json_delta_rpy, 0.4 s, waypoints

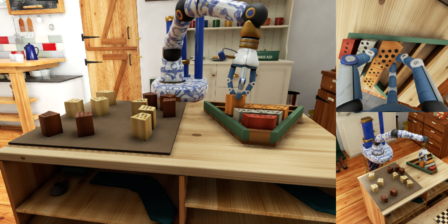R 571 307 117, 11 -14 -98, -99 10 -13, 34, tips 0 -43 147, 12 10 149, -13 10 148. Base. Camera 1318 192 285, -94 -16 -30, -17 99 -2

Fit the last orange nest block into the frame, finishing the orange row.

{"arm": {"position": {"x": -2.9, "y": 0.1, "z": -5.4}, "rotation": {"roll": -0.3, "pitch": 0.4, "yaw": 0.0}, "grip": 0.13, "thumb": {"thumb_x": 0.0, "thumb_y": 16.6, "thumb_z": -3.5}, "index": {"index_x": -0.9, "index_y": -10.7, "index_z": -2.5}, "middle": {"middle_x": 0.5, "middle_y": -9.9, "middle_z": -2.3}}, "base": {"forward": 0.0, "left": -0.2, "turn_left": 0.0}}
